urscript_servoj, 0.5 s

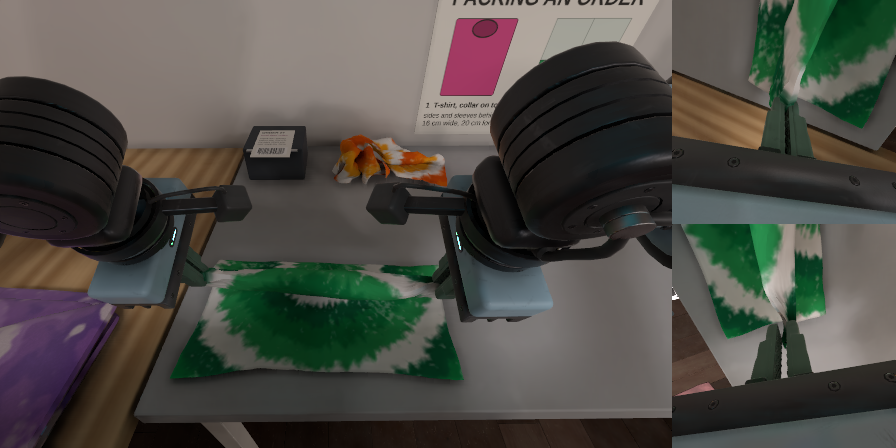R joints 138 37 -83 129 -92 96 1, 442 -121 96, 32 0 -95, 95 1 32, 7. L joints 136 46 -84 129 82 -93 -7, 470 167 78, 35 0 -93, -93 0 -35, 2. Torso joints 257. Base. Head 0 42. Camera 242 0 364, 74 0 -67, 0 -100 0
servoj([2.4170, 0.6430, -1.4446, 2.2532, -1.6053, 1.6707, 0.0215]) # right
rq_move(238) # right
servoj([2.3657, 0.7960, -1.4724, 2.2597, 1.4369, -1.6202, -0.1147]) # left
rq_move(250) # left
set_torso([0.257])
set_base([0.000, 0.000, 0.0000])
set_head([-0.0024, 0.7324])

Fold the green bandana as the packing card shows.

servoj([2.3649, 0.6461, -1.5385, 2.4236, -1.7555, 1.6264, 0.1900]) # right
rq_move(243) # right
servoj([2.3049, 0.8297, -1.5393, 2.4260, 1.2527, -1.5920, 0.0142]) # left
rq_move(249) # left
